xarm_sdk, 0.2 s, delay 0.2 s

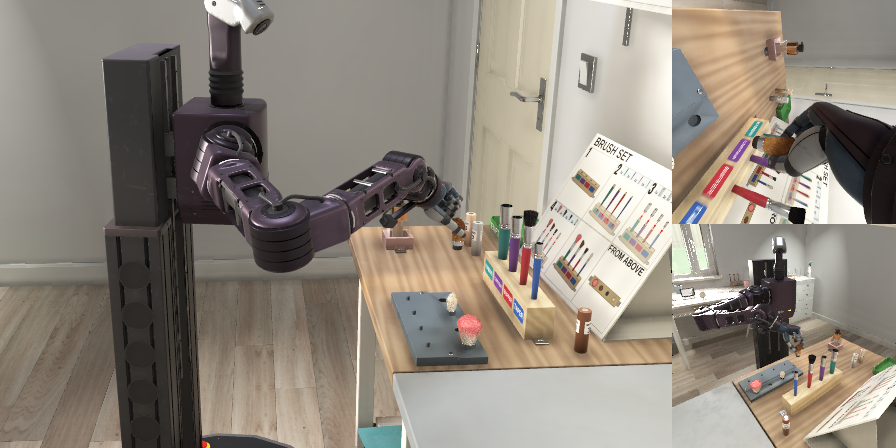R 489 -140 151, 71 8 -70, -12 99 0, 13, tips 13 21 104, 12 56 105, 5 37 55, -8 33 50, -18 34 45. Base. Camera 351 -1564 637, -5 95 -32, 100 6 1
arm.set_servo_cartesian([489.2, -140.2, 151.3, -179.9, 45.9, -173.2])
arm.set_gripper_position(132)
arm.move_thumb(12.9, 21.5, 104.4)
arm.move_index(12.4, 56.3, 105.3)
arm.move_middle(5.0, 36.9, 55.1)
arm.move_ring(-8.0, 33.5, 50.0)
arm.move_little(-17.9, 33.8, 44.7)
base.move(0.0, 0.0, 0.0)

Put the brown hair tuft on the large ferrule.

arm.set_servo_cartesian([565.0, -113.3, 217.0, -179.9, 46.0, -173.2])
arm.set_gripper_position(0)
arm.move_thumb(13.5, 29.9, 102.5)
arm.move_index(13.4, 48.7, 103.5)
arm.move_middle(5.0, 36.9, 54.7)
arm.move_ring(-8.0, 34.5, 49.0)
arm.move_little(-17.7, 34.0, 44.3)
base.move(-0.1, -0.1, 0.0)
